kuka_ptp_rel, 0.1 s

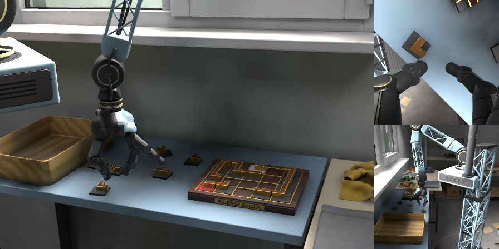R joints -13 58 17 137 47 -19 -22, 389 192 64, 0 1 -100, 100 -2 0, 31, tips 0 -28 176, 30 125 157, 0 26 178, -30 123 159. Torso joints 692. Camera -61 -992 624, 47 82 -33, 86 -51 -3

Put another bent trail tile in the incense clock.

PTP_REL {A1 -1.22, A2 0.41, A3 0.30, A4 0.51, A5 -0.72, A6 -0.62, A7 0.77}
GRIP(30.9)
